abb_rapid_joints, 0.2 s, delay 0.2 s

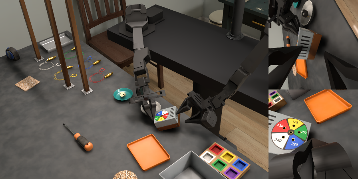R joints 47 64 42 18 34 156, 523 82 32, 33 60 -73, 87 -49 -1, 0. L joints 28 22 123 125 22 -54, 456 186 59, 48 -60 -64, -38 51 -77, 51. Camera 1207 769 970, -51 -59 -63, -71 70 -7
T_ROB_R: MoveAbsJ [47.3,63.5,41.9,17.6,33.6,155.7], vmax, fine, tool0;
T_ROB_R: g_MoveTo 0.0;
T_ROB_L: MoveAbsJ [28.2,22.2,123.0,125.2,22.1,-53.7], vmax, fine, tool0;
T_ROB_L: g_MoveTo 51.4;

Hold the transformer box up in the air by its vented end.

T_ROB_R: MoveAbsJ [46.0,63.5,43.2,19.7,33.8,152.8], vmax, fine, tool0;
T_ROB_L: MoveAbsJ [28.6,27.7,122.3,144.7,38.0,-71.4], vmax, fine, tool0;
T_ROB_L: g_MoveTo 55.2;
